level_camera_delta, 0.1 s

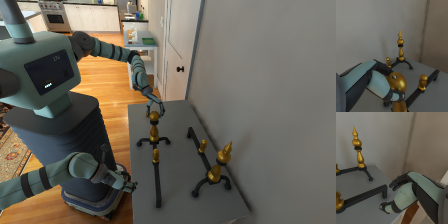R -111 602 289, 46 77 45, 70 0 -72, 44, tips 13 11 105, 18 67 106, 3 68 106. L -37 519 590, -6 80 -59, -99 1 11, 47, tips 13 -9 105, 18 -69 106, 3 -68 105. Base. Camera 1552, 4 64 77, 100 -6 0

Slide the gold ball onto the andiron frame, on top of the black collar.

R500500500500500500501t500500500i500500500 L500508501500500500485t503468492i500521496m501513497 B500500500
